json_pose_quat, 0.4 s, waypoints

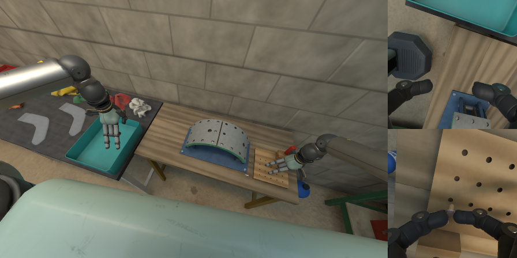R 473 -455 850, 1 0 -100, -21 98 0, 5, tips 0 -14 129, 23 93 137, 0 9 130, -23 95 136. L 435 413 1094, 0 -1 -100, 99 10 0, 45, tips 0 33 129, 23 -103 129, 0 -31 131, -23 -102 130. Base. Head 10 56. Camera 125 12 1650, 55 10 -83, 17 -98 0
{"right": {"position": [0.473, -0.455, 0.850], "rotation": [0.004, -0.108, 0.994, 0.000], "gripper": 0.005, "thumb": [0.000, -0.014, 0.129], "index": [0.023, 0.093, 0.137], "middle": [0.000, 0.009, 0.130], "ring": [-0.023, 0.095, 0.136]}, "left": {"position": [0.435, 0.413, 1.094], "rotation": [0.005, 0.670, 0.743, -0.003], "gripper": 0.045, "thumb": [0.000, 0.033, 0.129], "index": [0.023, -0.103, 0.129], "middle": [0.000, -0.031, 0.131], "ring": [-0.023, -0.102, 0.130]}, "base": [0.000, 0.000, 0.000], "head": [0.173, 0.977]}

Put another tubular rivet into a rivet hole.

{"right": {"position": [0.512, -0.382, 0.899], "rotation": [0.022, -0.096, 0.990, 0.106], "gripper": 0.000, "thumb": [0.000, -0.011, 0.127], "index": [0.023, 0.086, 0.141], "middle": [0.000, 0.005, 0.128], "ring": [-0.023, 0.092, 0.137]}, "left": {"position": [0.434, 0.413, 1.094], "rotation": [0.005, 0.670, 0.743, -0.004], "thumb": [0.000, 0.032, 0.129], "ring": [-0.023, -0.102, 0.129]}}
